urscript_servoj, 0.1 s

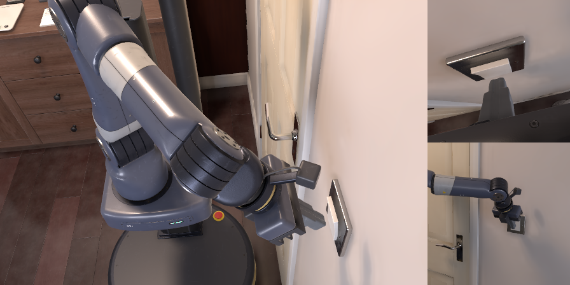R joints -32 16 77 37 68 113, 401 361 1193, -2 65 -76, 100 2 -1, 0. Torso joints 500. Camera 706 247 1741, -66 -4 -75, 5 99 -10
servoj([-0.5592, 0.2801, 1.3487, 0.6451, 1.1881, 1.9672])
rq_move(255)
set_torso([0.500])

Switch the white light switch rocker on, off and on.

servoj([-0.5641, 0.2760, 1.3049, 0.6327, 1.2237, 2.0022])
